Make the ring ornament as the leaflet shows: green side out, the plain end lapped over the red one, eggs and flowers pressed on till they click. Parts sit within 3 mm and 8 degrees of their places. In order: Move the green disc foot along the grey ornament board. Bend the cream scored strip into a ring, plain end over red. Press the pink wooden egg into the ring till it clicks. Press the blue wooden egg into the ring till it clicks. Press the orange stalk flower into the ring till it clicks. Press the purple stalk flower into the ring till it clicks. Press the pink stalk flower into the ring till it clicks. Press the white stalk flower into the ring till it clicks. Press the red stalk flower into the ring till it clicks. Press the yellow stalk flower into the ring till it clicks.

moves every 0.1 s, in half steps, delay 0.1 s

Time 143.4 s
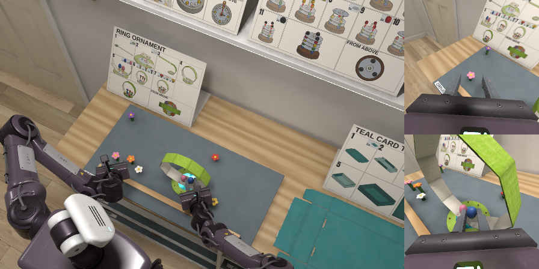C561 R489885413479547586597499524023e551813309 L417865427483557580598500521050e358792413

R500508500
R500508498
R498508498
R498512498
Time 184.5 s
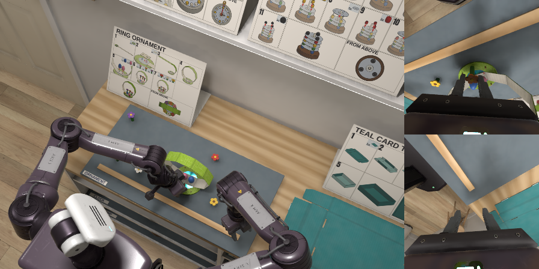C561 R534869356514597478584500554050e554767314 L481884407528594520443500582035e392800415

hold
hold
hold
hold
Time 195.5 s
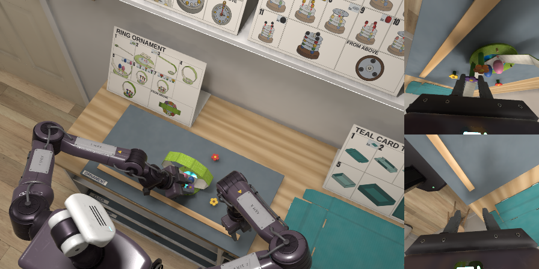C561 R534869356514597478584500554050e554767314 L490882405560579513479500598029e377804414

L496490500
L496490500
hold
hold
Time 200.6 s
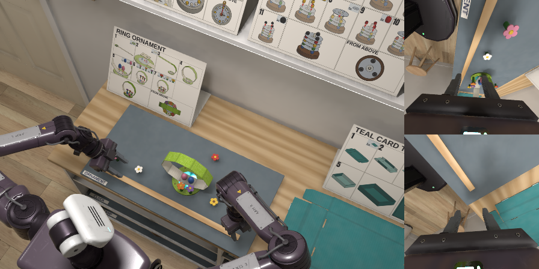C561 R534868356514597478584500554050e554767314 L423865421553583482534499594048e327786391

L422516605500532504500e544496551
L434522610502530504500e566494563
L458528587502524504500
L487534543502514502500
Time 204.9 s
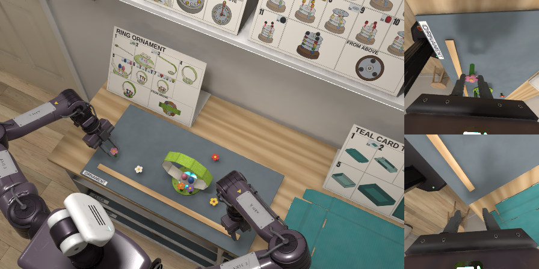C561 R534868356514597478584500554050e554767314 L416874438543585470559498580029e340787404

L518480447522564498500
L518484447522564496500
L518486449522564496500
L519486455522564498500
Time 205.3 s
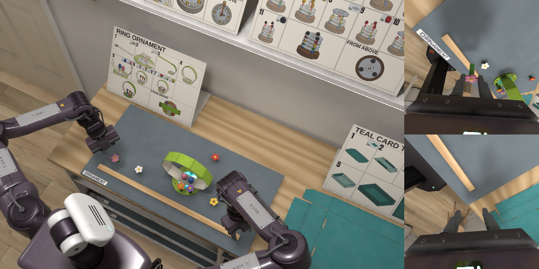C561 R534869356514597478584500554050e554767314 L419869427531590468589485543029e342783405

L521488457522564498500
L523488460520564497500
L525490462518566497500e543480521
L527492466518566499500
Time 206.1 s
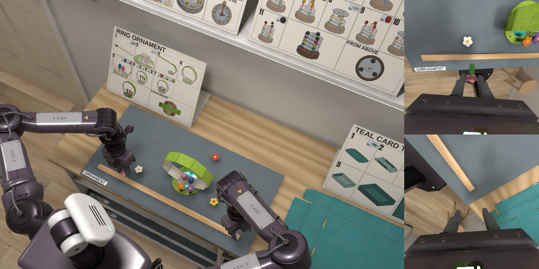C561 R534868356514597478584500554050e554767314 L430865411505598479581484444029e357774412

L532498480516564503500e577460512
L533498482516566505500e582458508
L533498484516566507500e580470506
L535498486516564507500e580478502
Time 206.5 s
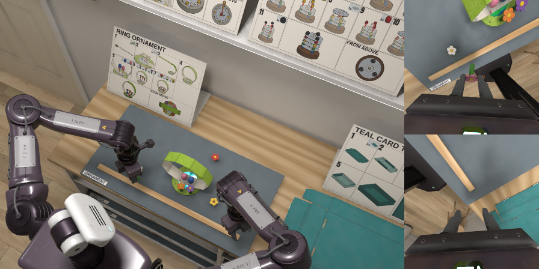C561 R534869356514597478584500554050e554768314 L437865407494600492543495410029e373766415

L539500491514564507500
L540502495513566511500
L540504497515566513500e594472481
L542504497515564513500e596462469
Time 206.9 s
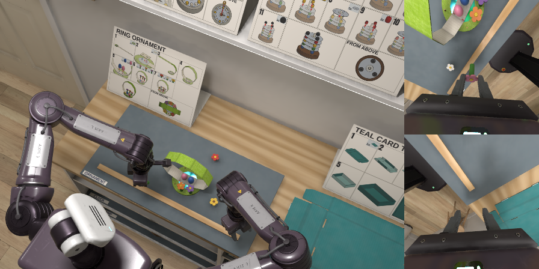C561 R534869356514597478584500554050e554767314 L446865405487599507493507400029e391762414

L544504499513564515500e591474466
L544504501513564517500e587488464
L546506505515564519500
L547506509515562519500
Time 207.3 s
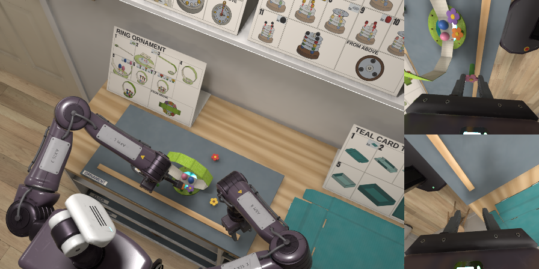C561 R534869356514597478584500554050e554767314 L456866405483595525445512417029e412756407

L549508512515562521500
L549510514514562523500
L545514513514560527500e563522458
L535520515511546521500
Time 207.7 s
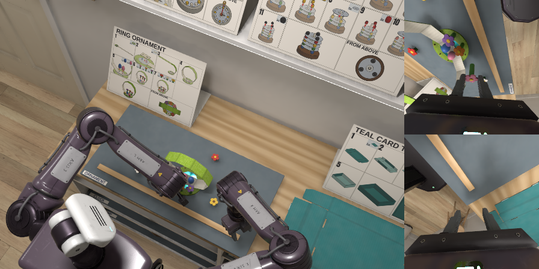C561 R534869356514597478584500554050e554767314 L468869408484589543412507454029e428756397

L521532516505522508500e529538490
L509542517502506500500e509546511
L501546516e501556520
L497536514e497548518
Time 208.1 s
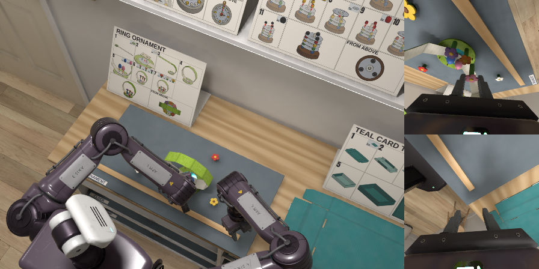C561 R534869356514597478584500554050e554767314 L474876411486585551403500474029e435764394

L496516506
hold
hold
L498498498
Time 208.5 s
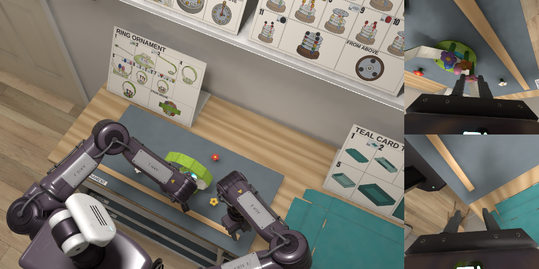C561 R534869356514597478584500554050e554767314 L474881413486585551403500474029e434770397

hold
L498500500
hold
hold
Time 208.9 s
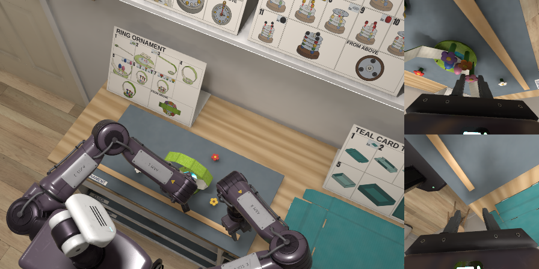C561 R534869356514597478584500554050e554767314 L474881413486585551404500474029e435770397

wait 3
L496500500
hold
L496498500
L496498500
hold
hold
L494500502
L492502505
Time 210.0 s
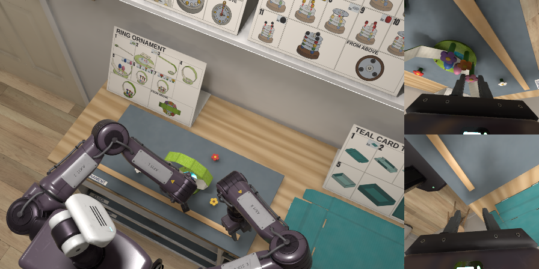C561 R534869356514597478584500554050e554767314 L473881414486585551404500474029e434770397

L492502503
L494502500
L496504498
L498504498
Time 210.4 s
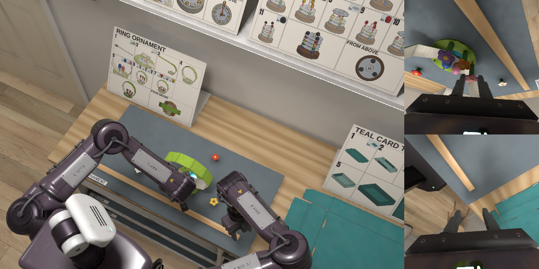C561 R534869356514597478584500554050e554767314 L472881414486585551404500474029e434770398

L498502500
hold
L496502502
L496504500
L498508500
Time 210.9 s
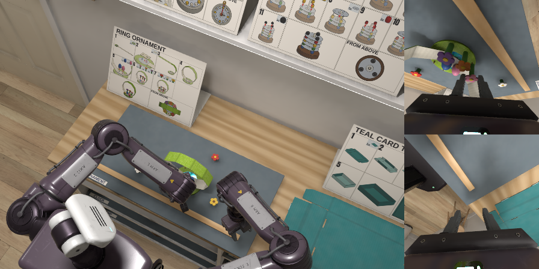C561 R534869356514597478584500554050e554767314 L473882414486585551403500474029e434771398

L498512500e502524504
L498512500e495528510
L496508500e498520506
L496498500e502498498
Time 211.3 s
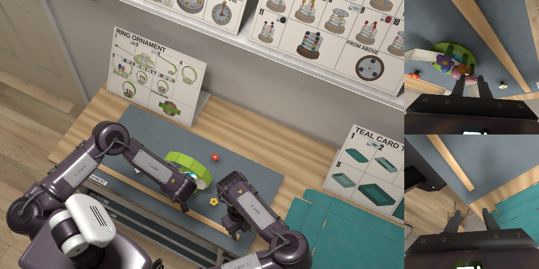C561 R534869356514597478584500554050e554767314 L473884414486585551404500474029e433774399

hold
L498498500
hold
hold
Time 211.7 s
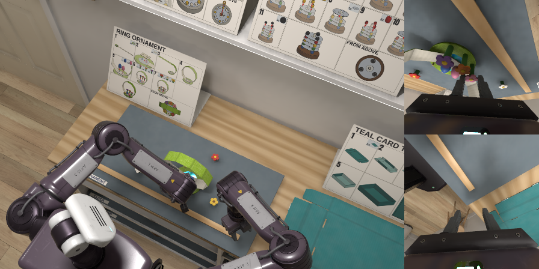C561 R534869356514597478584500554050e554767314 L473884414486585551404500474029e434773398

hold
L496496500
L496494500500502500500
L498494506500518500500
L497496514500534500500e470490522
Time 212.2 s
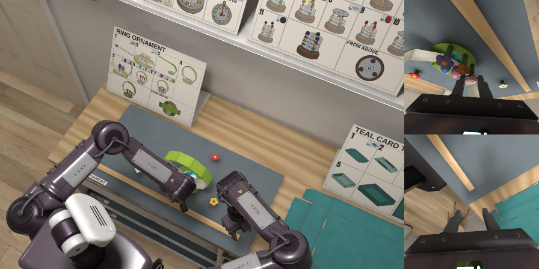C561 R534869356514597478584500554050e554767314 L473883414487585551403500476029e433773399

L494498522500546500500e453494535
L496498524500550498500
L498500522500548498500
L501500516500540500500
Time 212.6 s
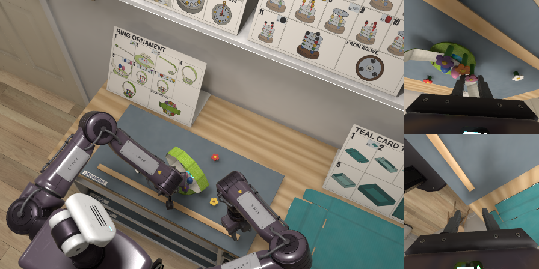C561 R534869356514597478584500554050e554767314 L472883419506585552401500511029e425770404

L501498508500524500500
hold
hold
hold
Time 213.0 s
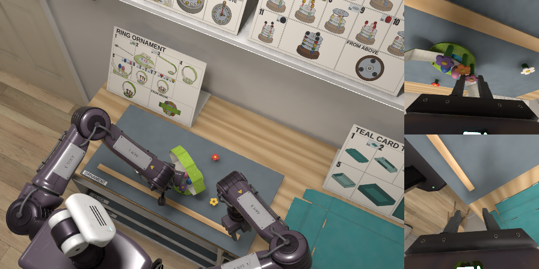C561 R534869356514597478584500554050e554767314 L473884421513585551403500526029e420766406

L496500500500500498514
L496500500500500498506
hold
hold
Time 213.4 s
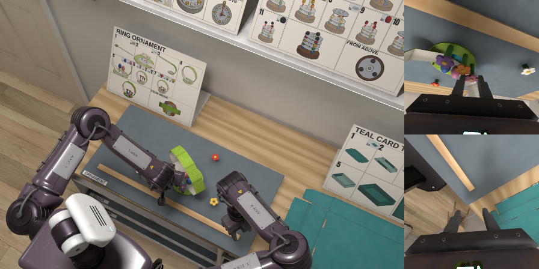C561 R534869356514597478584500554050e554767314 L473884421514585551403500526029e420766407

hold
hold
L498496498
L495482490
L489466481500498500515
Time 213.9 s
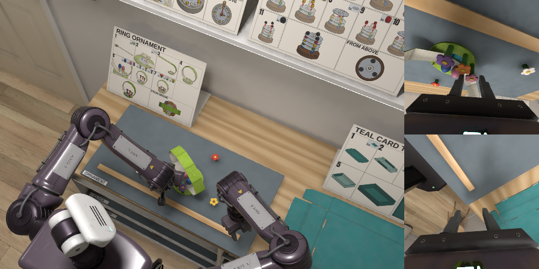C561 R534869356514597478584500554050e554767314 L473884421514585551403500526035e420766406

L476446472498494500500
L454434471496486500500
L419444488490472499500
L389460508484458497500
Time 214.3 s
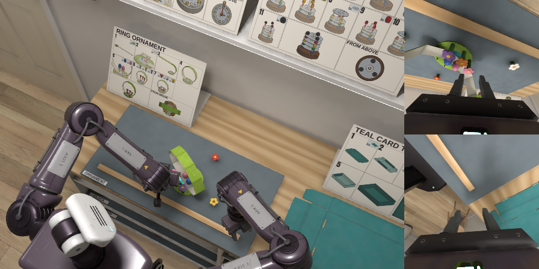C561 R534869356514597478584500554050e554767314 L467873416511586550402501521035e416758406

L374474517482452497500
L370484517482450499500e376510529
L371494515480448499500
L371502515480448497500
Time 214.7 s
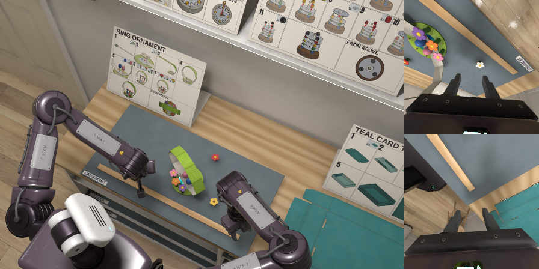C561 R534869356514597478584500554050e554767314 L442866419498591541401503486050e392755412

L373510515482450497500e364536496
L383516512484454499500e376546489
L427514505490472499500
L476504500496490500500
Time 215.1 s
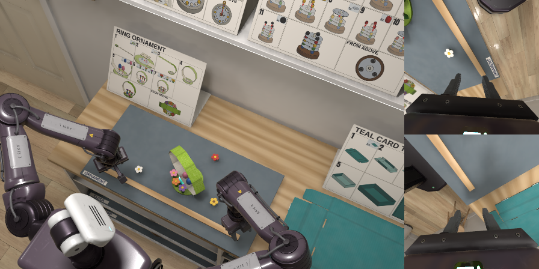C561 R534869356514597478584500554050e554767314 L415868422488596524413501450050e362762411

hold
hold
hold
hold
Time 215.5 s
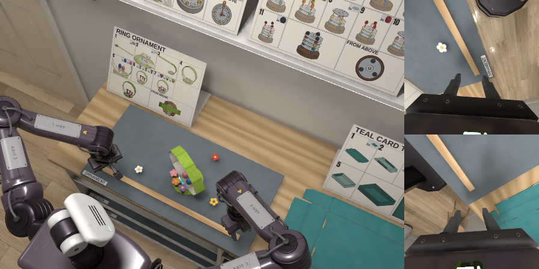C561 R534869356514597478584500554050e554767314 L412869422487597522416500446050e359763410

B503500500
B512500500
B521500500
B524500500
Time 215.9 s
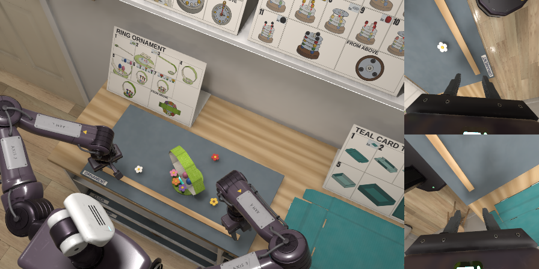C561 R534868357514597479584500554050e555767316 L412868423487597522416501447050e360763412

B518500500
L498498498
hold
hold
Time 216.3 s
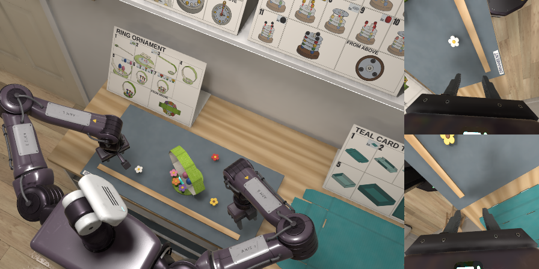C561 R539869366513597478584501554050e558767322 L417870432486597521416500446050e363763419

hold
hold
hold
hold
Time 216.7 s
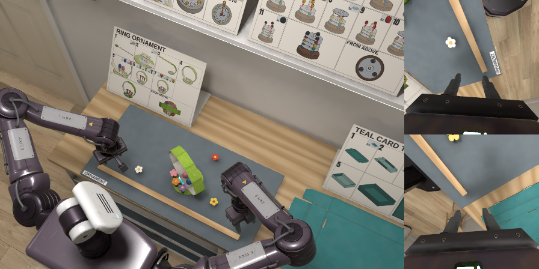C561 R538868364514597479584500554050e558767322 L416869430487597522416501446050e363763418

hold
hold
hold
R443490484500526500503e486476523
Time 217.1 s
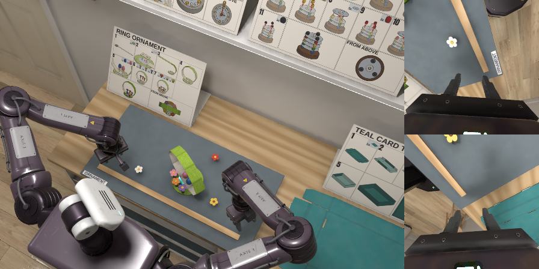C561 R538869364514597478584500554050e558767322 L416869430487597522416500447050e363763419

R386480470498550502500e477462536
R366476468498560502500e479480537
R364478474498566502500e479492539
R367482482498568504495e477492540
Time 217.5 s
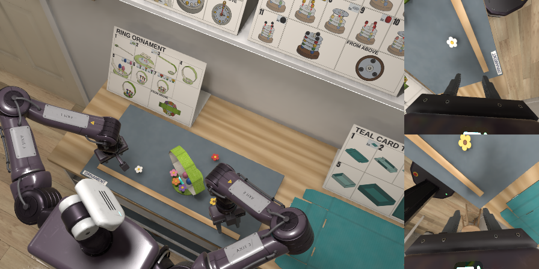C561 R519865360506597475597501526053e555762327 L416869431487597522416500447050e363763419

R374484493498568504500e479502541
R381488505498568504500e483518541
R386492518498568504505e483528543
R392496530498568504500e481530545
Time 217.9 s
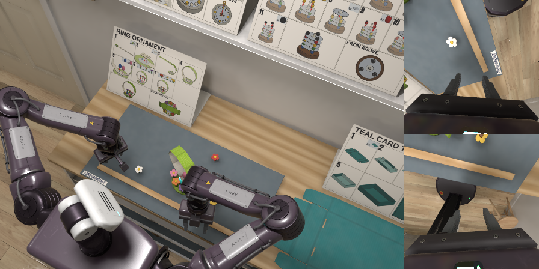C561 R491862359491596474597502475051e550763336 L416869430487597522416500447050e363763419

R399498541498568504500e479534545
R408502552498568504500e477534542
R415506562498568504500e473534542
R424510575500568504500e467536542
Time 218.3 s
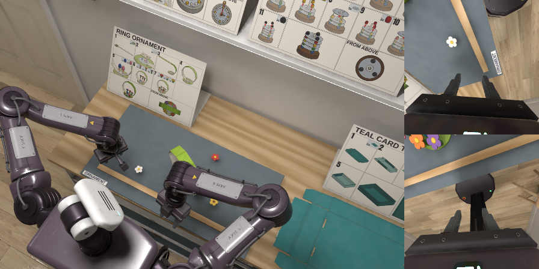C561 R469862368477595480572502430048e545770346 L416869431487597522415500447050e363763419

R432512585500568504500e463534541
R439516596500568502500
R446518606500568502500
R456522615498566504500
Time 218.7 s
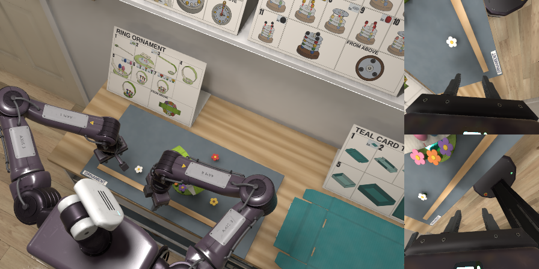C561 R453865387469595493527502404048e537777356 L416869431487597522416500447050e363763419

R463526624500566504500
R473528626500564502500
R479530619500558500500
R484536585500538500500
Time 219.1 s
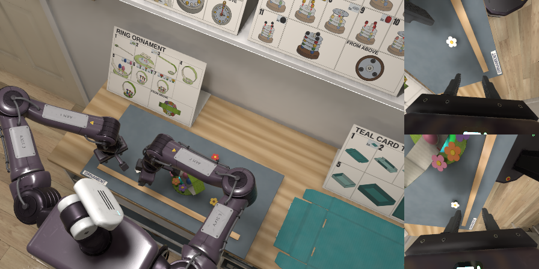C561 R445871413467594507478500402048e525786365 L416869431487597522416500447050e363763419

R487538545502518500500
R495524516
hold
hold
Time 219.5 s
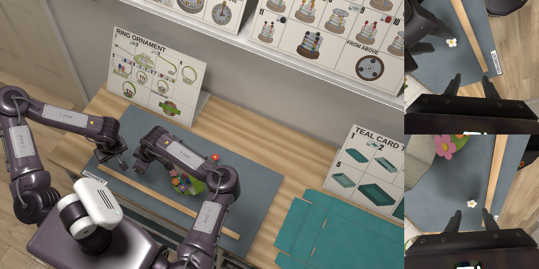C561 R441878426469594513460499408048e516791368 L416869431487597522416500447050e363762419

hold
hold
R496522500e488506503
R492542499500500500494
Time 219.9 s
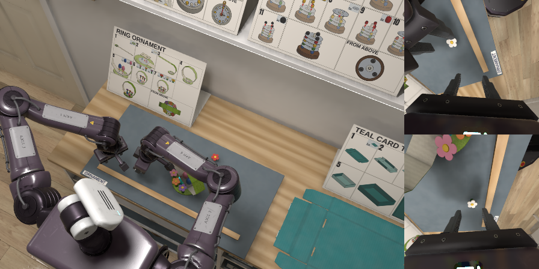C561 R441878426469594514461500408048e516791368 L416869431487597522415500447050e363762419

R490544499
R490536501
R490532501
R492528501
